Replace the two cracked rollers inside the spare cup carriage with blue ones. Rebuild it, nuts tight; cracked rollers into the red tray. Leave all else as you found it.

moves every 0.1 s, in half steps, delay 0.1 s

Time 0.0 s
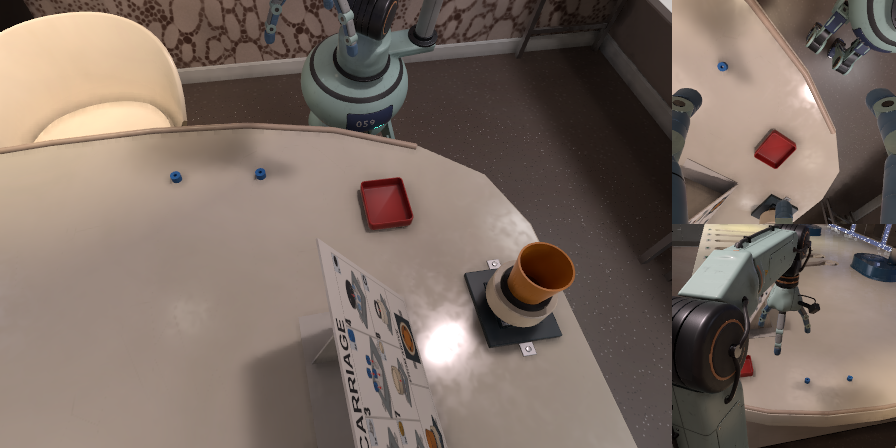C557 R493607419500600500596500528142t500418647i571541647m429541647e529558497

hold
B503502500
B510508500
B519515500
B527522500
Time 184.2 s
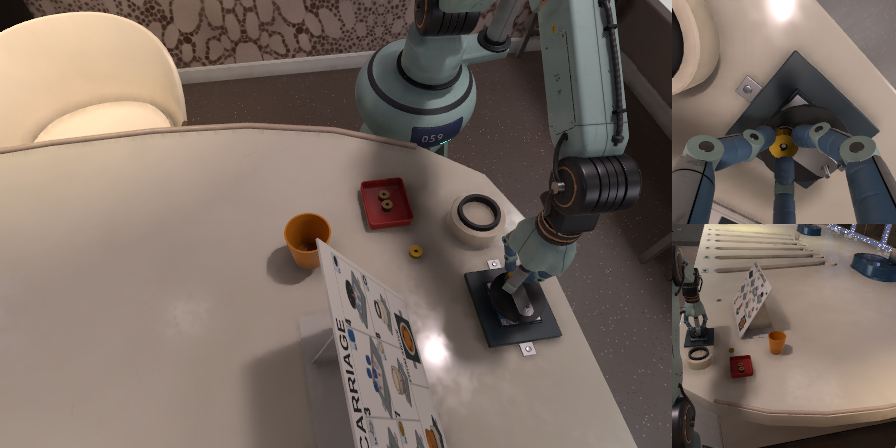C557 R578664330500600500514500401018t500483646i515508646m484509646e571566409

R498498501499602498500
R498498501499602498500
R498498501500602500500
R498498501500602500500
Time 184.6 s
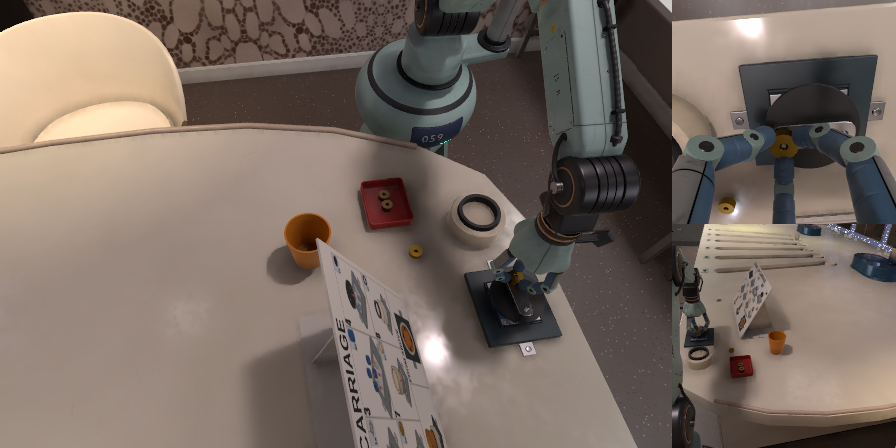C557 R578664330500600500440500420018t500483646i515508646m484509646e571566409

R498500501500602500500
R499500503500602500500
R499498503500602500500
R499498503500602500500
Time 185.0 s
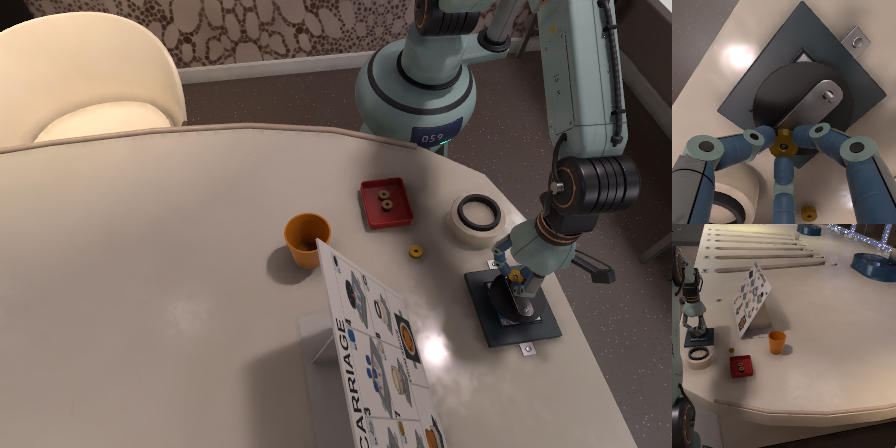C557 R578665330500600500401500485018t500483646i515508646m484509646e571566409

R501498502500592500500
R501498502500582500500
R501498502500576500500
R501498502500570500500
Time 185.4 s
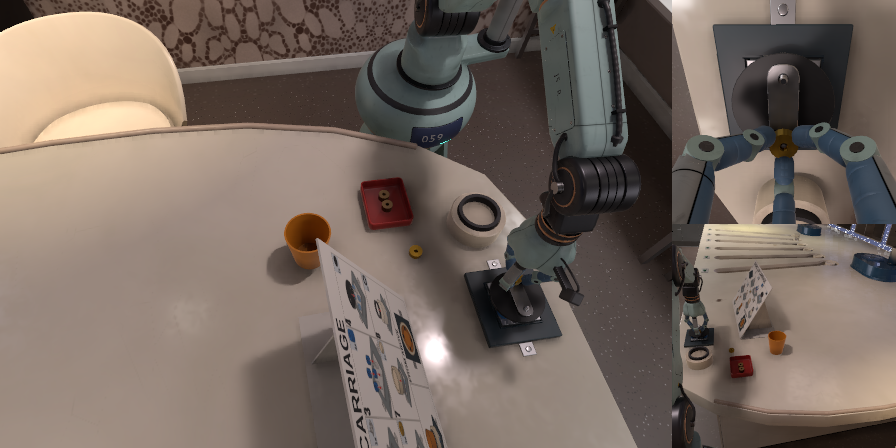C557 R578665330500600500413500550018t500483646i515508646m485509646e571566409

R501498502500562500500
R501498502500554500500i480492489m515487491
R501498502500546500500
R500498500499538498500
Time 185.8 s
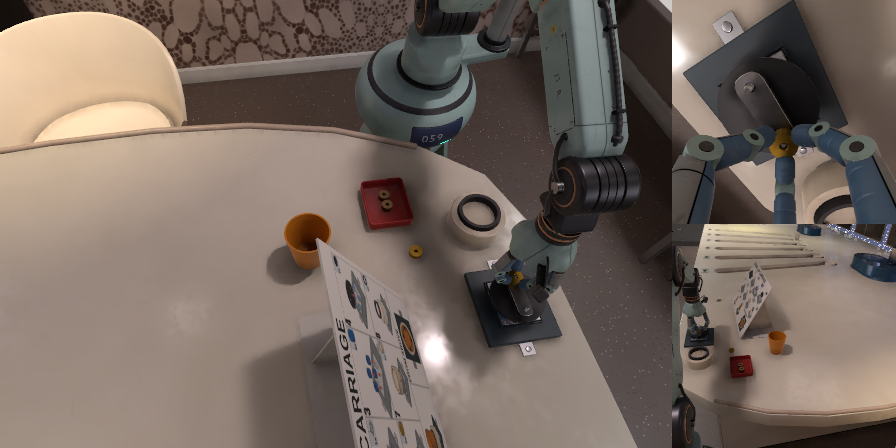C557 R578665330500600500444500583018t500483646i515507646m485510646e571566409

R500498500500520500500i479494489m514486491
hold
R499498503500502500500
hold
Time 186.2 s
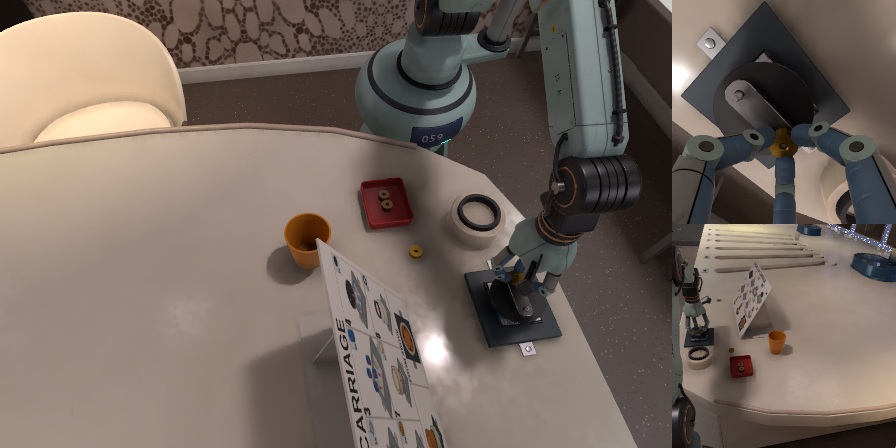C557 R578665330500600500455500589018t500483646i515507646m485510646e571566409

hold
Rt500511495i484495492m511490493
Rt500504498i494499498m504496498
Rt500499500i501501500m499500500
R500500500t500497500i503502500m497502500
R500500500t500496500i504503500m495502500
Rt500495500i505504500m495502500
